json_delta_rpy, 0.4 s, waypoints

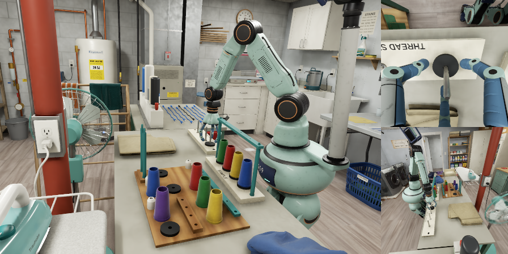R 217 -319 61, 0 0 -100, 50 87 0, 65, tips 0 -41 147, 35 20 147, -35 21 147. Base. Camera 683 919 525, -26 -92 -29, -97 25 5

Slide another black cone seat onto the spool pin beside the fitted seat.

{"arm": {"position": {"x": 27.7, "y": 24.2, "z": 76.2}, "rotation": {"roll": -0.1, "pitch": -0.1, "yaw": -4.3}, "grip": 0.49, "thumb": {"thumb_x": 0.0, "thumb_y": -2.0, "thumb_z": 0.0}, "index": {"index_x": 2.0, "index_y": 1.0, "index_z": 0.0}, "middle": {"middle_x": -2.0, "middle_y": 1.0, "middle_z": 0.0}}}
